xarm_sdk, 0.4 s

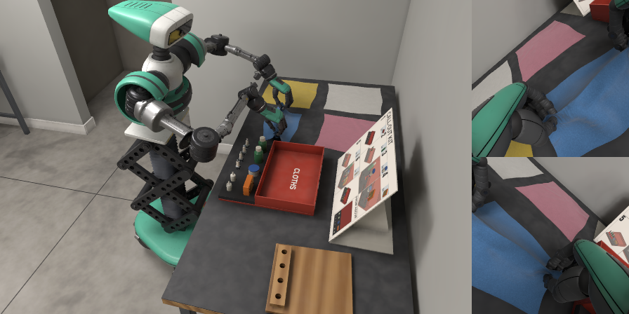R 491 58 46, 0 8 -100, 98 18 1, 1, tips 16 47 120, 20 61 125, 5 64 124, -12 60 122, -28 62 109. L 485 248 46, 0 -9 -100, -99 16 -2, 1, tips 17 -47 120, 21 -61 124, 4 -65 123, -12 -63 122, -28 -65 109. Base. Camera 722 -1255 975, -23 74 -63, 96 26 -5
right.set_servo_cartesian([490.6, 57.8, 46.1, 179.2, -4.6, 100.5])
right.set_gripper_position(8)
right.move_thumb(16.5, 46.6, 120.4)
right.move_index(20.3, 60.9, 125.1)
right.move_middle(4.5, 64.0, 123.9)
right.move_ring(-12.4, 60.2, 121.9)
right.move_little(-27.9, 62.0, 109.3)
left.set_servo_cartesian([485.1, 247.7, 46.3, -179.1, -5.2, -99.4])
left.set_gripper_position(9)
left.move_thumb(16.6, -47.2, 119.6)
left.move_index(21.0, -61.3, 124.4)
left.move_middle(3.9, -65.2, 123.0)
left.move_ring(-12.1, -62.9, 121.8)
left.move_little(-27.8, -65.0, 109.4)
base.move(0.0, 0.0, 0.0)

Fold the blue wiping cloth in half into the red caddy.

right.set_servo_cartesian([504.2, 52.6, 96.9, 179.9, -4.6, 99.9])
right.set_gripper_position(0)
right.move_thumb(18.1, 62.5, 113.5)
right.move_index(20.4, 45.7, 120.0)
right.move_middle(4.5, 60.2, 122.9)
right.move_ring(-12.4, 58.2, 121.9)
right.move_little(-27.8, 60.8, 109.3)
left.set_servo_cartesian([500.4, 242.9, 96.0, -179.6, -4.9, -99.9])
left.set_gripper_position(0)
left.move_thumb(17.6, -61.4, 113.7)
left.move_index(20.0, -48.3, 120.4)
left.move_middle(3.9, -63.0, 123.0)
left.move_ring(-12.1, -61.0, 121.8)
left.move_little(-27.9, -63.1, 109.4)
base.move(0.2, 0.0, 0.0)
